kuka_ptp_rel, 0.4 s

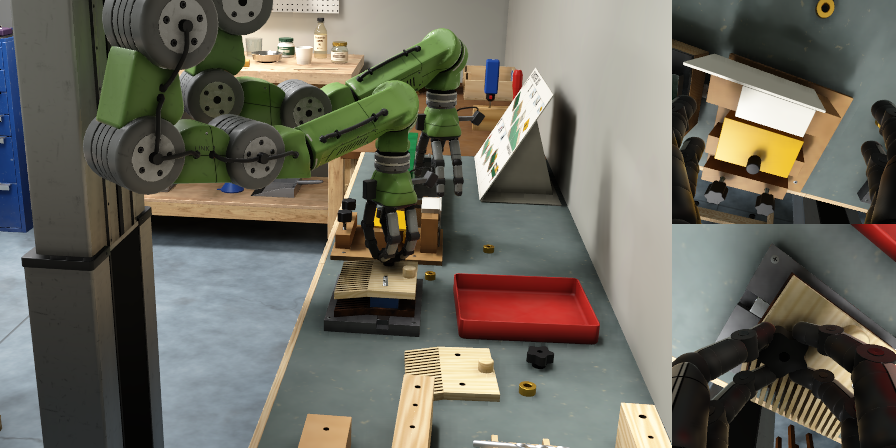R joints -48 -17 85 33 135 127 -123, 365 122 89, 0 0 -100, 59 -81 0, 11, tips 19 -13 145, 18 14 145, -18 11 145, -18 -13 145. L joints 30 -16 82 47 61 -149 140, 443 407 144, 0 0 -100, 32 -95 0, 126, tips 18 74 147, 18 -74 147, -18 -74 147, -18 74 147. Torso joints 779. Base. Camera 444 -1295 620, -11 94 -32, 99 12 1

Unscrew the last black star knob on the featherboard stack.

R: PTP_REL {A1 -0.02, A2 -0.02, A3 -0.99, A4 1.46, A5 -0.47, A6 0.87, A7 6.70}
R: GRIP(22.7)
R: SET_thumb({thumb_x 0.6, thumb_y -18.4, thumb_z 4.4})
R: SET_index({index_x 0.0, index_y 24.0, index_z 6.7})
R: SET_middle({middle_x 0.0, middle_y 18.9, middle_z 4.6})
R: SET_ring({ring_x 0.0, ring_y -22.7, ring_z 6.5})
L: PTP_REL {A1 0.00, A2 -0.10, A3 0.08, A4 0.04, A5 0.03, A6 -0.04, A7 0.03}
